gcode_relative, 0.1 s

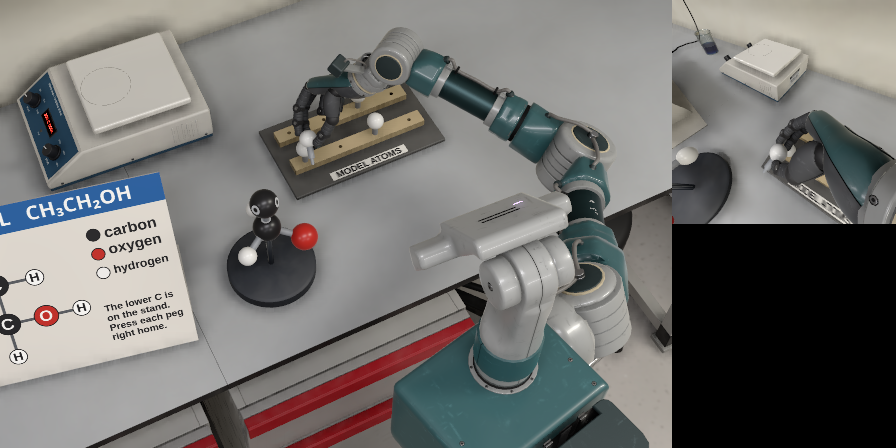R 653 -163 130, -16 53 -83, 98 4 -17, 23, tips 15 28 125, 24 67 125, 6 65 125, -10 42 57, -22 42 51. Camera -275 477 1528, 45 -33 -83, -61 -79 -1

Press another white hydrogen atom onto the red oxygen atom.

G91 G1 X-9.7 Y4.1 Z-6.0 A1.7 B5.1 C-2.9 S7.3
